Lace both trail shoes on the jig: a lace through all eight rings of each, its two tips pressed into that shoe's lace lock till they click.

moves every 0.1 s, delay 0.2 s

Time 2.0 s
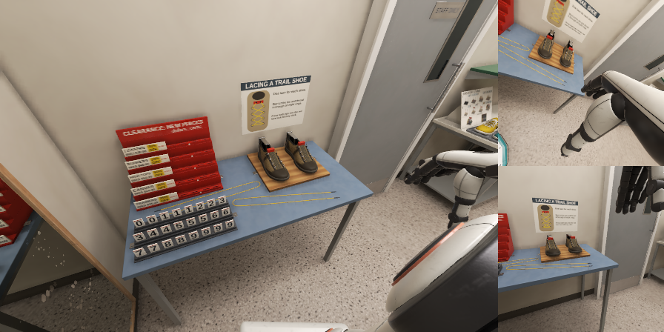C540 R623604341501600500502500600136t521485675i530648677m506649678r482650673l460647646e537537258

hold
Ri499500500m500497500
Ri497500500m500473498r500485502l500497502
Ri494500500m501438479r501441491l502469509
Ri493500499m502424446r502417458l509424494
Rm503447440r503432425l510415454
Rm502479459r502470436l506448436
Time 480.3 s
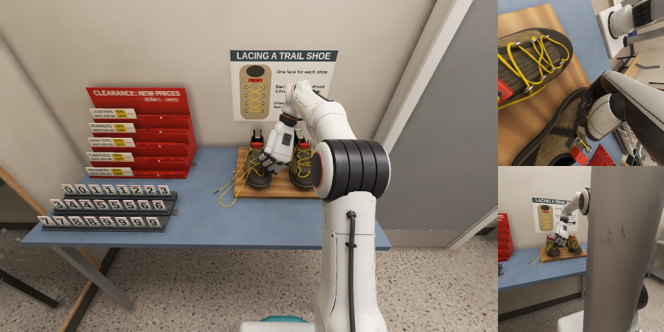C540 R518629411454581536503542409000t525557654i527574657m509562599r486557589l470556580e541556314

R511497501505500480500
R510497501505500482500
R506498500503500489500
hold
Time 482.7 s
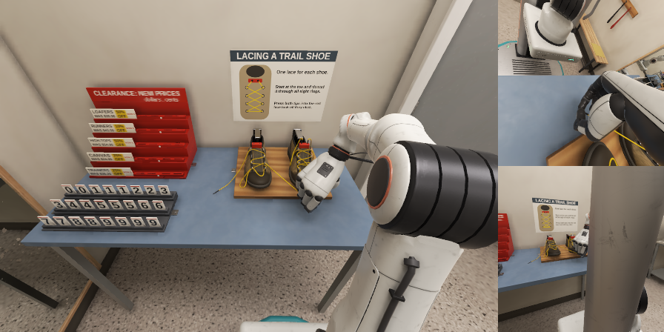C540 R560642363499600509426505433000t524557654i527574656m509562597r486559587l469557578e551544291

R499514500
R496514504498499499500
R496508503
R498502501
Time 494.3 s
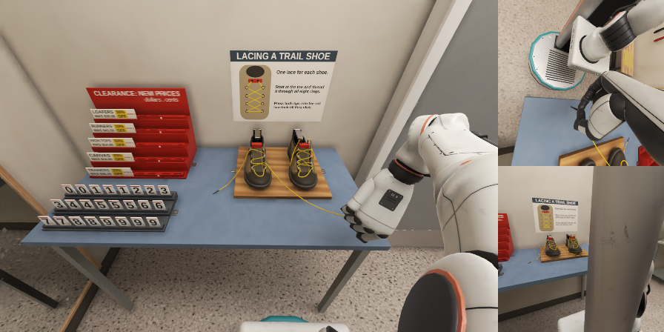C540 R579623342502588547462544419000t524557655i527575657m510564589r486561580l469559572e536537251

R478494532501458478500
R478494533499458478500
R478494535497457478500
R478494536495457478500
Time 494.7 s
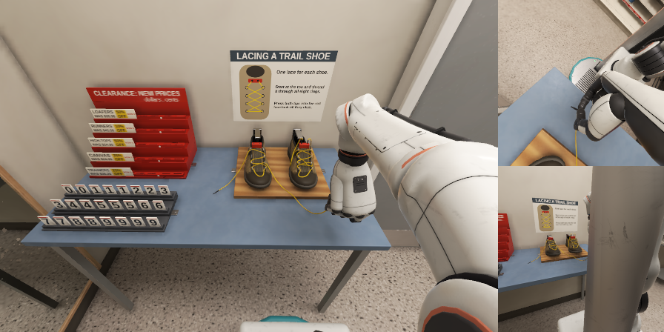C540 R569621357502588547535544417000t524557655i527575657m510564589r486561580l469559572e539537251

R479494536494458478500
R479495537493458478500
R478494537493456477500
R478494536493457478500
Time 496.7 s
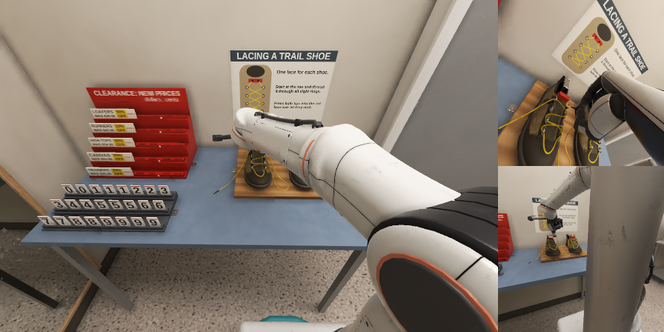C540 R513608412522591536516460590000t524558655i527575657m510564589r486561580l469559572e538537265

R501534500505500500500
R501529501503499500500
R501516505502499500500
R502503511
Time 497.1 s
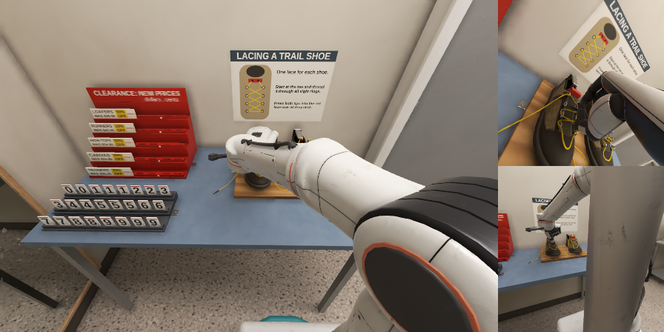C540 R511621412522588542515454588000t524558655i527575657m510564589r486561580l469559572e536538268

R502497513
R501496507
hold
R501499499
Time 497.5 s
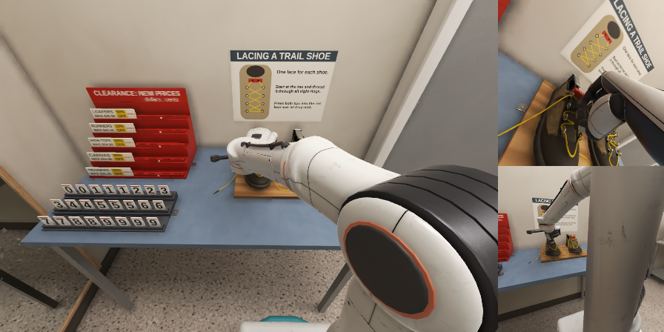C540 R511621416522588543514454587000t524558655i527575657m510564589r486561580l469559572e535538272

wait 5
R501499499
hold
hold
R502501501
R502502503
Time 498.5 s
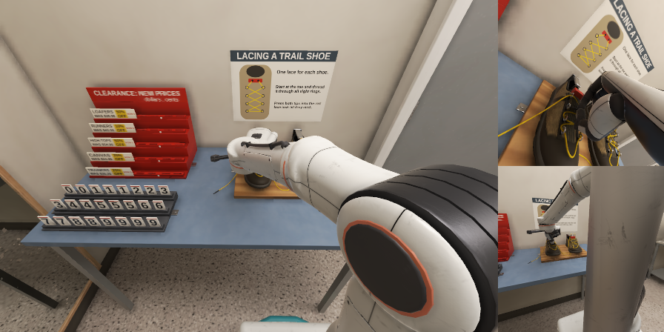C540 R511621416522588543515453587000t524558655i527575657m510564589r486561580l469559572e535538272

R502502502
hold
hold
R499499500
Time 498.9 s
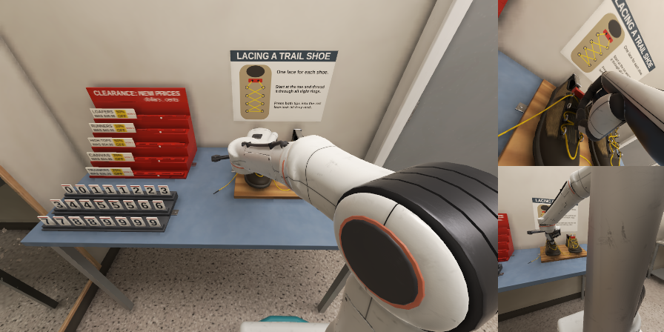C540 R512622417522588543515454587000t524558655i527575657m510564589r486561580l469559572e534538273

R496499500
R495500500
R497500500
hold
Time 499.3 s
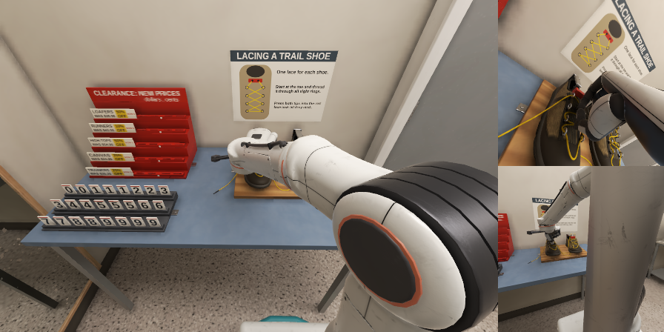C540 R510622418522588543515453587000t524558655i527575657m510564589r486561580l469559572e534538274

hold
hold
hold
hold
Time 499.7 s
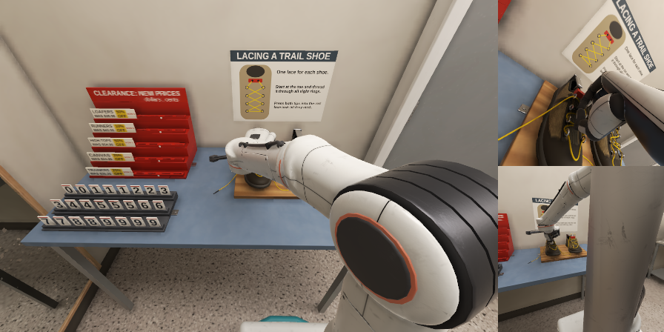C540 R510622418522588543514453587000t524558655i527575657m510564589r486561580l469559572e534538274

hold
R497500500
R493501500
hold
R499500500
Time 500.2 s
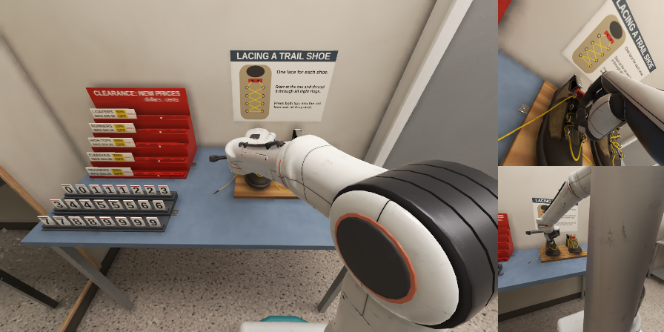C540 R509623418522588543515453587000t524558655i527575657m510564589r486561580l469559572e533539275

hold
hold
R496500500
R493500501
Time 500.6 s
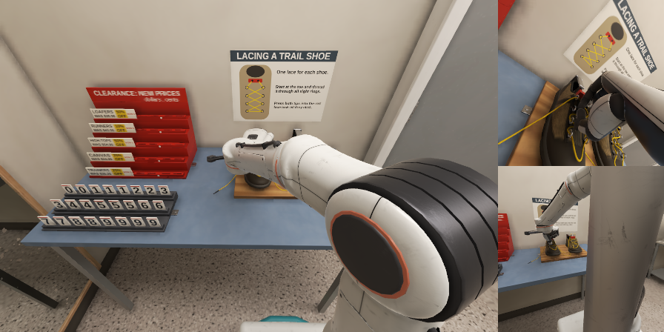C540 R508623418522588543514453587000t524558655i527575657m510564589r486561580l469559572e533539275

R493500501
hold
hold
hold
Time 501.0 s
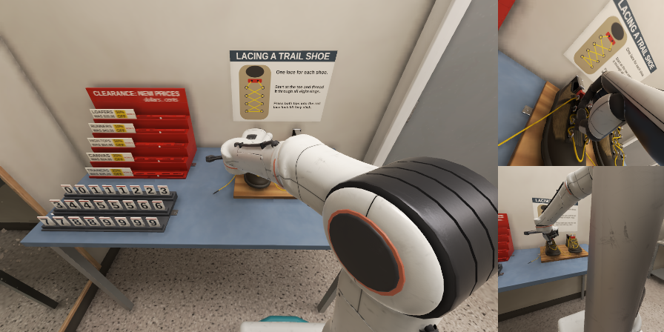C540 R507623418522588543515453587000t522558655i526575658m510564589r486561580l469559572e532539276

hold
Rt505513492i503487491m500500503r500499502l501499502
Rt504501497i501500496m499499506r500499505l501498505
Rt503491499i498509499m499498514r500497510l502496508
Rt504490501i496511500r500498507l501497509
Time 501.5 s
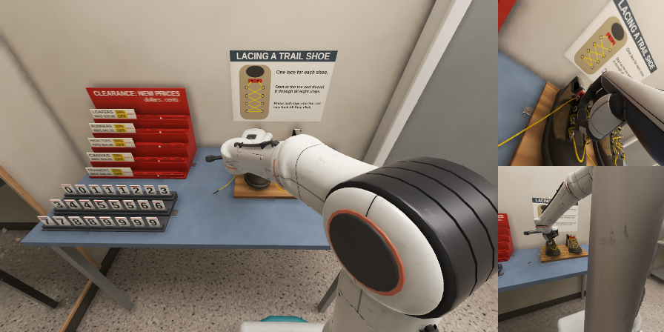C540 R507623418522588543515453587000t521558655i530574657m510564591r486560581l469559573e532539276

Rt502489502i497511502m500500508
Rt502492502i498504501m500500503r500500503l500500504
Rt503492502m500500502r500500503
R500500499r500500503
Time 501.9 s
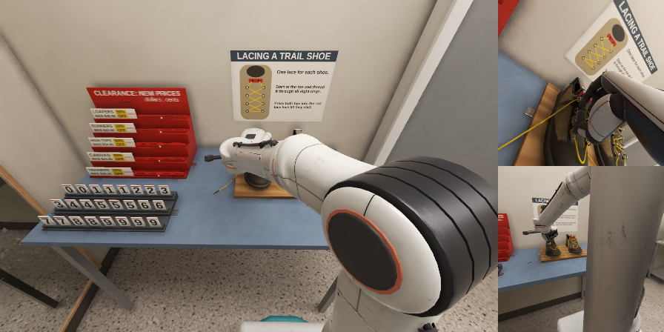C540 R506623418522588543515453587001t523551653i526584656m509562604r486558589l470555583e532539276

R502496496i500500501r500499502
R504492494t503495503i500499500r500499502
R506490493t501498502
R507490493t499503500
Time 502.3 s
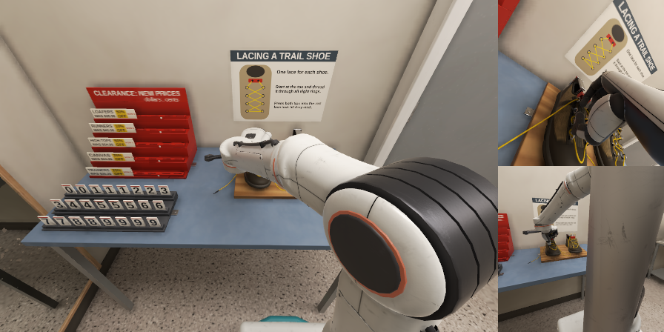C540 R506622417521588543514454587007t526545655i525586657m509562605r486557593l470555585e533538274

R505494496t498505499
hold
Rt499502499
R501499499
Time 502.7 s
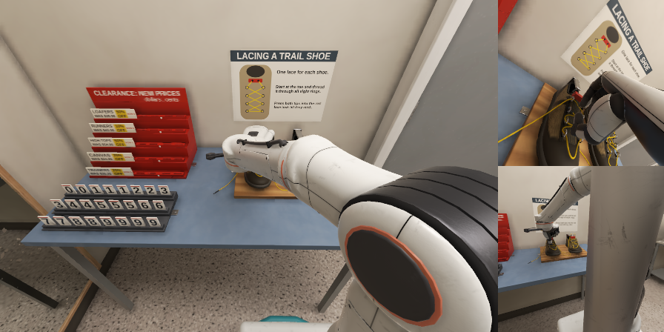C540 R508619416522588543514453587005t525547655i525585657m509562605r486557594l470555585e535538271

hold
hold
hold
R496502499508502498500
R490504499515503496500
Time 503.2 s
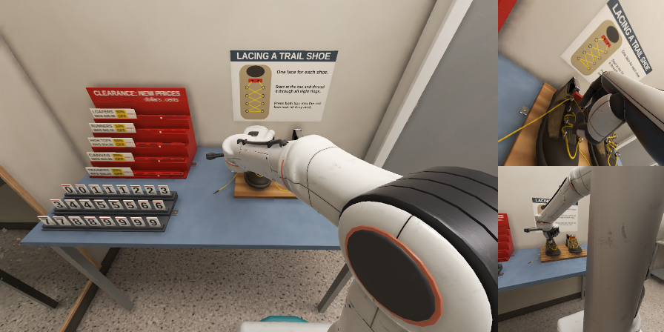C540 R508619415522588543515453587003t524549655i525585657m509562605r486557594l470555585e535538271

R485506499519503495500
R485506500520504495500
R485509501520503495500
R491511504513502497500
